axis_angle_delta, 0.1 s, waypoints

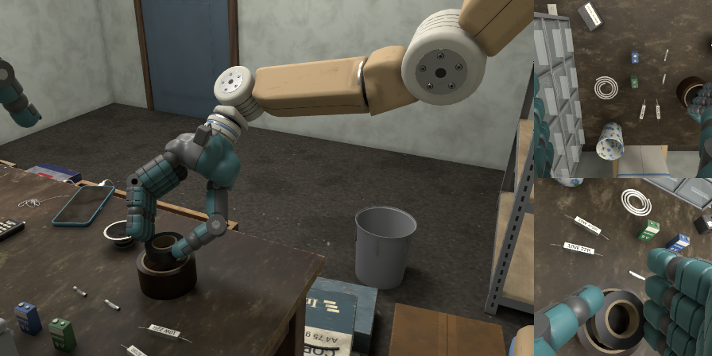R 580 -112 99, 12 73 -67, 92 18 36, 42, tips 0 -34 179, 43 34 183, 14 34 183, -14 34 183, -43 34 183. L 685 90 321, 0 0 -100, 0 -100 0, 156, tips 0 97 180, 43 -93 183, 14 -93 183, -14 -93 183, -43 -93 183. Camera 167 341 497, 41 -79 -45, -89 -45 -1

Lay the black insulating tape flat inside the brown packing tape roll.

right position: -0.1 0.1 -0.6; rotation: -0.59 -0.58 0.56 0.9; gripper: 2.6; thumb: 0.0 0.9 -0.2; index: 0.0 -0.5 -0.1; middle: 0.0 -0.5 -0.1; ring: 0.0 -0.5 -0.1; little: 0.0 -0.5 -0.1
left position: 0.0 0.1 0.0; rotation: -0.61 -0.70 -0.37 0.1
